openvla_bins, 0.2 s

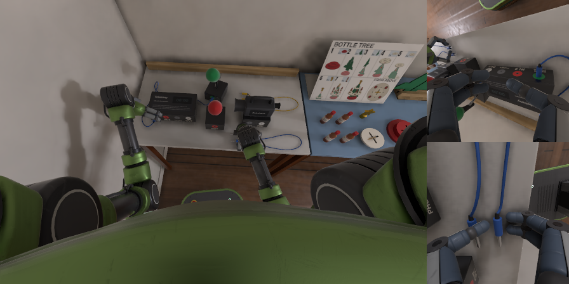R 139 -3 915, 0 34 94, -1 94 -34, 25, tips 0 -22 129, 12 20 131, -12 20 131. L -261 -110 795, 51 23 83, -82 -17 55, 26, tips 0 22 129, 12 -21 131, -12 -21 130. Base. Camera 850, 0 -37 -93

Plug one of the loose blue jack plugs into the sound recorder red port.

128 128 129 128 128 128 51 128 128 128 128 128 128 128 128 128 128 128 128 128 128 128 53 128 128 128 128 128 128 128 128 128 128 128 128
